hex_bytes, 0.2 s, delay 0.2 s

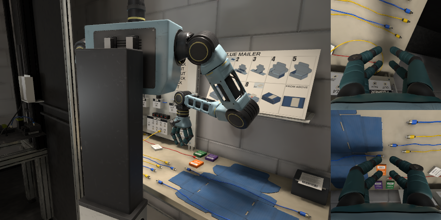R 88 364 959, 0 100 0, -76 0 65, 15, tips 19 -16 131, 19 15 131, -19 16 131, -19 -15 131. L -282 349 1332, -13 99 1, -89 -12 43, 15, tips 18 16 131, 19 -16 131, -19 -15 131, -19 15 131. Base. Camera 520, 0 21 98, 100 -2 0

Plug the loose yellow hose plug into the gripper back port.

800800800800800800DE780080080080080080080080080080080080089B8AF91586C834731DDD800800800800800800800800800800800800800800800
